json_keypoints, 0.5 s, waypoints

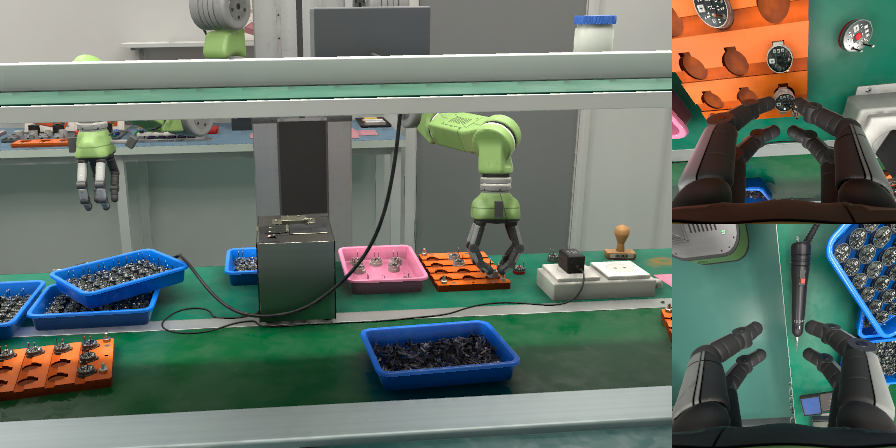R 433 -443 157, 0 1 -100, 100 -7 0, 47, tips 18 -31 146, 18 31 146, -18 31 146, -18 -31 146. L 627 349 41, 17 -2 -99, 13 99 0, 18, tips 18 17 147, 18 -17 147, -18 -12 144, -18 12 144. Base. Camera 1971 -67 525, -96 7 -27, 8 100 -1
{"right": {"points": [433.8, -445.1, 276.9, 400.3, -441.0, 157.1, 466.7, -445.7, 156.8], "thumb": [18.3, -31.1, 146.4], "index": [18.4, 31.4, 146.3], "middle": [-18.4, 31.0, 146.2], "ring": [-18.4, -30.8, 146.3]}, "left": {"points": [607.0, 351.4, 159.2, 629.8, 367.5, 41.0, 624.9, 329.8, 41.0], "thumb": [18.4, 16.7, 146.5], "index": [18.4, -17.3, 146.5], "middle": [-18.4, -12.0, 144.4], "ring": [-18.4, 12.1, 144.4]}, "base": [0.0, 0.0, 0.000]}

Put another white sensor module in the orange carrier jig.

{"right": {"points": [433.9, -444.9, 277.0, 400.1, -440.9, 157.1, 466.8, -445.6, 156.8], "thumb": [18.3, -31.7, 146.5], "index": [18.4, 31.9, 146.2], "middle": [-18.4, 31.2, 146.1], "ring": [-18.4, -31.5, 146.5]}, "left": {"points": [603.7, 353.2, 157.6, 625.9, 361.9, 39.5, 622.9, 339.4, 39.4], "thumb": [18.4, 12.6, 145.3], "index": [18.4, -12.0, 144.5], "middle": [-18.4, -13.4, 144.8], "ring": [-18.4, 13.5, 144.8]}}
